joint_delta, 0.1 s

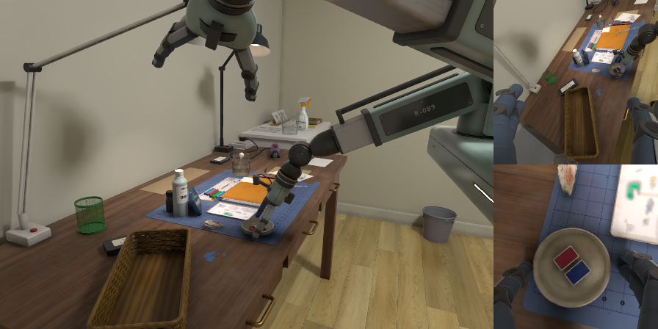R joints -4 65 62 2 -38 85, 594 -130 23, 44 5 -90, 12 -99 0, 112, tips 0 -65 146, 12 64 147, -12 65 147. L joints 29 108 90 53 -95 -11, 588 251 454, 47 -65 -60, -88 -28 -38, 126, tips 0 75 145, 12 -74 147, -12 -74 147. Torso joints 686. Camera 377 754 462, 27 -92 -27, -96 -28 1

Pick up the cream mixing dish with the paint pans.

R501501499502499497475t500514500i500487500m500487500
